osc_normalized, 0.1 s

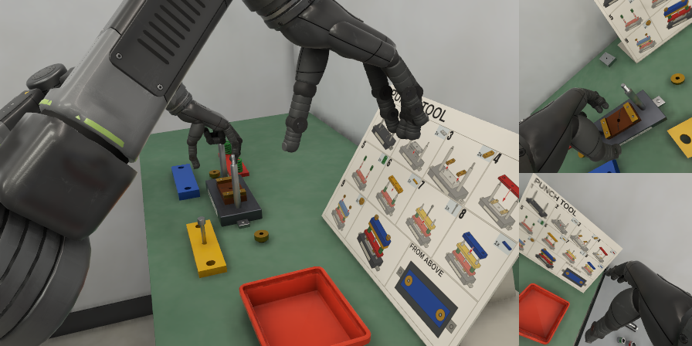R 615 -248 327, 0 0 -100, 100 0 0, 96, tips 15 -12 123, 21 106 124, 4 106 125, -13 107 122, -28 104 102. L 546 272 113, -1 0 -100, -100 0 1, 68, tips 15 -6 124, 23 -88 125, 6 -88 125, -10 -40 66, -21 -39 60. Base. Camera 423 -657 483, 21 89 -40, 96 -26 -7

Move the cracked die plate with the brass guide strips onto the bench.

[-0.001, -0.002, 0.000, 0.000, 0.000, 0.000, -1.00, 0.000, 0.000, 0.000, 0.000, 0.000, 0.000, 0.000, 0.000, 0.000, 0.000, 0.000, 0.000, 0.000, 0.000, 0.000, 0.053, 0.003, -0.120, 0.000, 0.000, 0.000, -0.41, 0.000, 0.000, 0.000, 0.000, 0.000, 0.000, 0.000, 0.000, 0.000, 0.000, 0.000, 0.000, 0.000, 0.000, 0.000, 0.000, 0.000, 0.000]
